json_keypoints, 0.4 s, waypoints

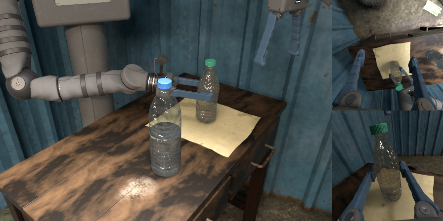R 413 313 119, 47 88 -12, 88 -47 -1, 64. L 562 430 270, 0 0 -100, 21 -98 0, 124. Camera 1129 -103 531, -80 31 -51, 36 93 -1
{"right": {"points": [357.4, 207.8, 133.3, 376.0, 332.9, 119.6, 450.6, 293.2, 118.8]}, "left": {"points": [561.7, 430.1, 390.2, 577.2, 359.8, 270.2, 546.3, 500.4, 270.2]}}

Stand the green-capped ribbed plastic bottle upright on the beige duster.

{"right": {"points": [358.2, 207.4, 124.3, 379.4, 331.2, 110.5, 448.9, 294.1, 109.7]}, "left": {"points": [561.8, 430.1, 390.2, 577.4, 359.7, 270.2, 546.4, 500.4, 270.2]}}
